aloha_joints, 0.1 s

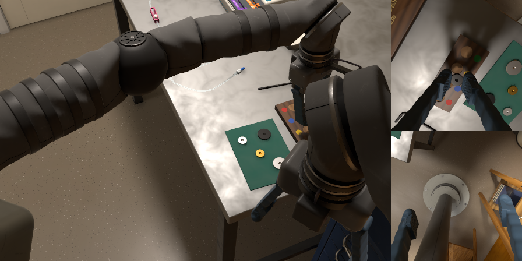R joints 106 37 -81 118 -113 124 -150, 399 -115 276, 0 0 -100, 19 -98 0, 124. L joints 83 6 -82 31 -127 103 -97, 718 107 58, 0 -9 -100, -100 0 0, 17. Camera 140 -214 847, 38 46 -80, 75 -67 -3
[1.449, 0.096, -1.440, 0.548, -2.216, 1.802, -1.690, 0.14, 1.852, 0.644, -1.413, 2.064, -1.970, 2.168, -2.618, 1.00]

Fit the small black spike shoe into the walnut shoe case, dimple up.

[1.423, 0.051, -1.436, 0.475, -2.212, 1.760, -1.701, 0.12, 1.852, 0.643, -1.413, 2.065, -1.970, 2.168, -2.617, 1.00]
